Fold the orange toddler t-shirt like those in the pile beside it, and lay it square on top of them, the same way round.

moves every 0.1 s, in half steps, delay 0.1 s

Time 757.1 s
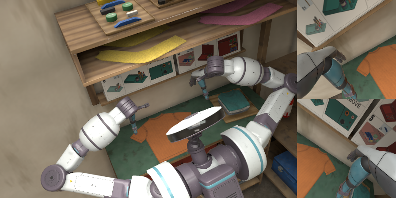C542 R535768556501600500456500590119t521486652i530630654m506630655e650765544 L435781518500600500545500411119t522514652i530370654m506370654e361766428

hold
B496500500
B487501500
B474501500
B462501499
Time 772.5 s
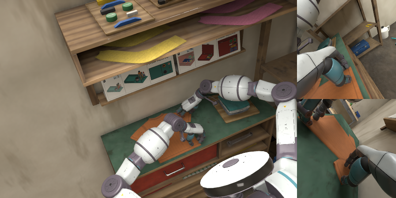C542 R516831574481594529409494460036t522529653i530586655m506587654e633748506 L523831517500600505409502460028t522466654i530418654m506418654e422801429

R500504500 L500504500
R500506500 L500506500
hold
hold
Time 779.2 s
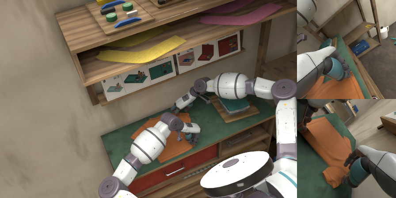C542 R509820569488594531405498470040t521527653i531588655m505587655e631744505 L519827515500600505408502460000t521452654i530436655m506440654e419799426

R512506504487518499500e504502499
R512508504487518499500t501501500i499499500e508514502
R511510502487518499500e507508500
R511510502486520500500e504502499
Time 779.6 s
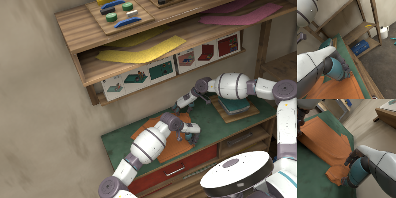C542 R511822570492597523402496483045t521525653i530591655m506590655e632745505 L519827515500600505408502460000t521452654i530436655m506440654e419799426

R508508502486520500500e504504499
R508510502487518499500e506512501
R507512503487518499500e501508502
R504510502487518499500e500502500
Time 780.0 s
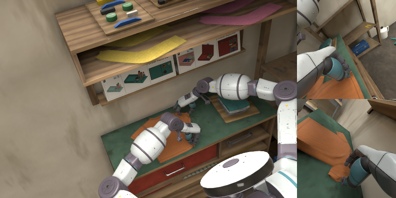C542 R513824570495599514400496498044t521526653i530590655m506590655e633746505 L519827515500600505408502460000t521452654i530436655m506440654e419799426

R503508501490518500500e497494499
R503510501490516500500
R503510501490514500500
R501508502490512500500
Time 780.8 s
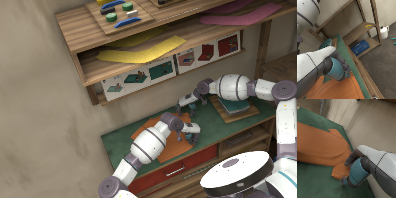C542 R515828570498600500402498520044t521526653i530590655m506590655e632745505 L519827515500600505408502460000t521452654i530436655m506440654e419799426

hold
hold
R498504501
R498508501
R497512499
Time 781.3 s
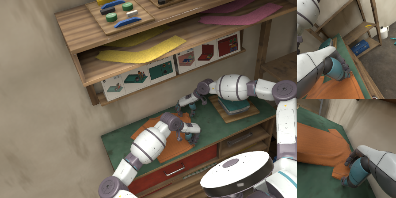C542 R515828570497600500402497520044t521526653i530590655m506590655e632746505 L519827515500600505408502460000t521452654i530436655m506440654e419799426

R496512501
R496514501
R497512502
R498512501
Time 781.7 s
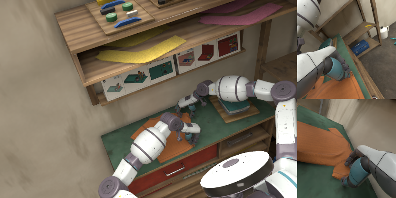C542 R514831570497600500402497520044t521526653i530590655m506590655e631747506 L519827515500600505408502460000t521452654i530436655m506440654e419799426

R498508501
hold
R500502500
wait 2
R497502499t500503500i500496500m500496500
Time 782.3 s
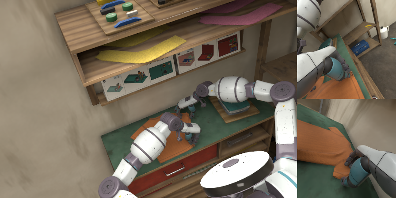C542 R514833570498600500402498520044t521526653i530590655m506590655e631748506 L519827515500600505408502460000t521452654i530436655m506440654e419799426

R496502501t500505500i500494500m500495500
R494504502m500495500
R494504502t500505500i500494500m500495500
R493504500t500505500i500494500m500495500
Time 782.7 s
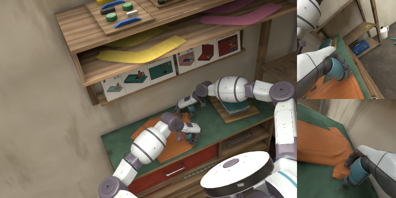C542 R513833570498600500402498520036t521528653i530584655m506585655e630748506 L519827515500600505408502460000t521452654i530436655m506440654e419799426

R493504500t500505500i500494500m500495500
R494504502t500506500i500494500m500495500
R494504502t500507500i500494500m500495500
R494504502t500507500i500494500m500494500
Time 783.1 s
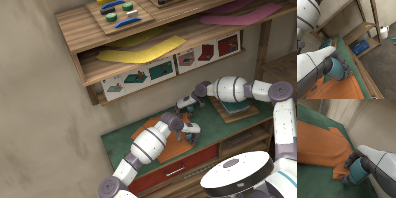C542 R511832570498600500402498520025t521532654i530577655m506579655e628747507 L519827515500600505408502460000t521452654i530436655m506440654e419799426

R494504502t500507500i500493500m500494500
R494504502t500508499i500493499m500494499
R494504502t500508499i500493499m500494499
R496504501t500508499i500494500m500495500
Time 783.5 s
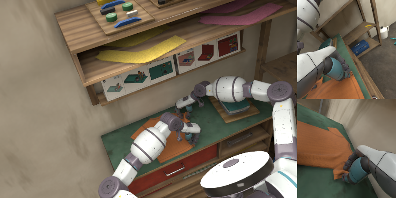C542 R510833571498600500402498520013t521538654i530570655m506572654e627748507 L519827515500600505408502460000t521452654i530436655m506440654e419799426

R496504501i500495500m500496500
Rt500506500i500495500m500496500
Rt500505500i500495499m500495500
Rt500506500m500495500
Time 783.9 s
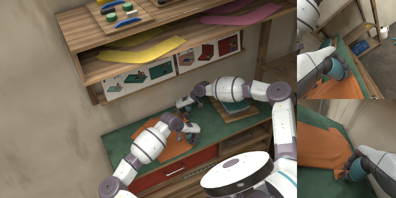C542 R510833571498600500402498520002t521543654i530564655m506567654e627748507 L519827515500600505408502460000t521452654i530436655m506440654e419799426

Rt500508499m500495500
Rt501509497i500494498m500498499
Rt502523492i499485494m500494497
Rt504535485i498476489m501490494
Rt505539483i498474488m501489494
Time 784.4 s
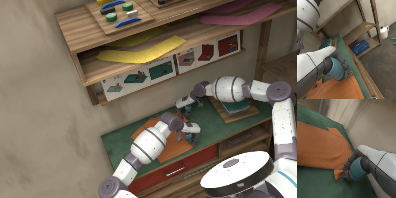C542 R510833571498600500402498520000t521544654i530564655m506562654e627748507 L519827515500600505408502460000t521452654i530436655m506440654e419799426

hold
hold
hold
hold
R497494499503496501500
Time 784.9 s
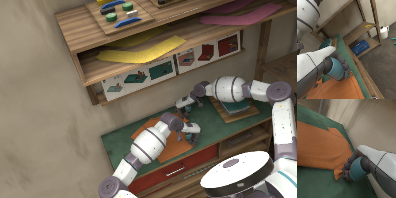C542 R510833571498600500402498520000t521545654i531563655m506561653e627748507 L519827515500600505408502460000t521452654i530436655m506440654e419799426

R496486498506492501500
R496480498508490504500 L497498499
R495476496508488504500 L496496498
R494474495509488503500 L496496498
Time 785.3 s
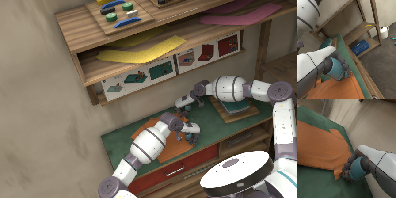C542 R509830571496600505401495514000t521545654i531563655m506561653e628748507 L518827515500600505409502460000t521452654i530436655m506440654e419799426

R491474494509488503500 L496498498499500503500
R488474494511486505500 L496498498
R485476493511484502500 L496498498500500500500
R484478491514482500500 L496498498501500497500
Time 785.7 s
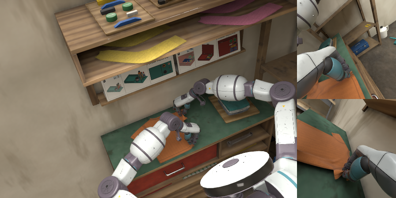C542 R507824569492599512400492503000t521545654i531563655m506561653e630748506 L518826515498600505408501460000t521452654i530436655m506440654e418799426

R480476489516480499500 L493498497502500496500
R476478487517478496500 L492498496504500495500
R474480487517478493500 L492500496505500494500
R471482486519478492500 L492500496505500494500
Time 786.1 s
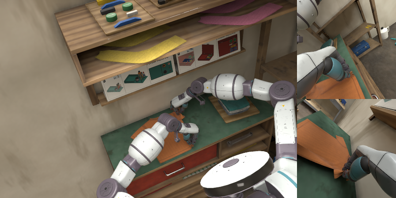C542 R501818567492597524401495485000t521545654i531563655m506561653e627746506 L516826514502600508409505460000t521452654i530436655m506440654e416801423

R470484484519478492500 L492498496505500494500
R470486484519480492500 L495498496505500494500
R470488484517480493500 L492500496505500494500
R473490485514482493500 L492500496505500494500
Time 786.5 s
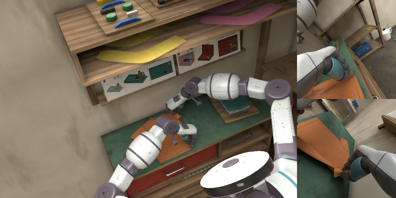C542 R495815565492593536405504469000t521546654i531563655m506561653e622743507 L515825513507599512409511460000t521452654i530436655m506440654e414803419

R476492487513486494500 L495498496504500495500
R485494493508492497500 Le495498493
L500500500
hold
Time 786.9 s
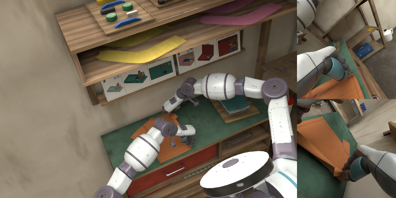C542 R492814563492591541407509463000t521546654i531563655m506561653e619741507 L514825513509599514409514460000t521452654i530436655m506440654e413804417

R501502502500500500500
hold
hold
hold
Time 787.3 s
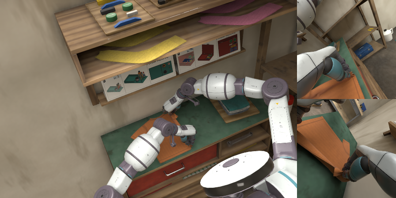C542 R492814563492591541407509463000t521546654i531563655m506561653e619741507 L514825513509599513409514460000t521452654i530436655m506440654e413804417

hold
R492502496502496496500 L497500499501500497500
R483504493504494492500 L494502499503500493500
R476504490506494491500 L492502496503500493500
R475506488506492491500 L489502495503500493500
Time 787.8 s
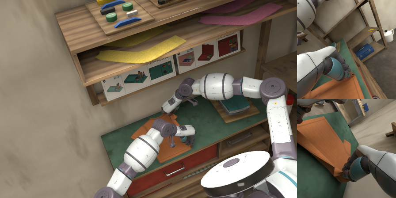C542 R489815562495590543409514460000t521546654i531563655m506561653e615740507 L513825513512598515410517461000t521452654i530436655m506440654e412806415

R476506487506490488500 L492502496504500492500
R476510490506490488500e457482498 L493504497504500492500
R473510489508490487500e459484497 L492504496503500491500
R475512488508492487500e459486497 L489504495503500491500
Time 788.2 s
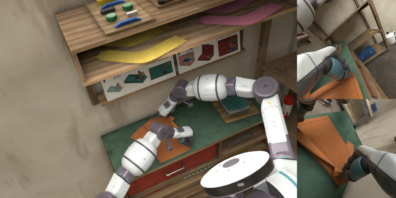C542 R485816560498588547413522455000t521546654i531563655m506561653e609738507 L512826512517597517411522461000t521452654i530436655m506440654e411808412

R478514489506492488500 L492506496503500491500
R479514490505490489500 L492504496503500491500
R482518491505492489500 L492506496504500492500
R482522491505494489500 L493508497504500492500
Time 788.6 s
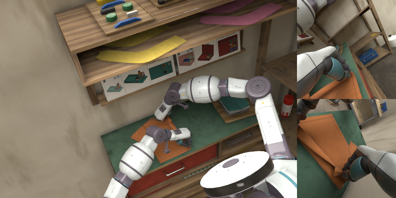C542 R480819558503586551419532451000t521546654i531563655m506561653e600736507 L510827511524595520412530462000t521452654i530436655m506440654e409813408

R483522493505494489500 L493508497503500491500
R485524493503494491500 L492508496503500491500
R489524495502494492500 L493508497504500492500
R489522495503496493500 L496508498504500492500
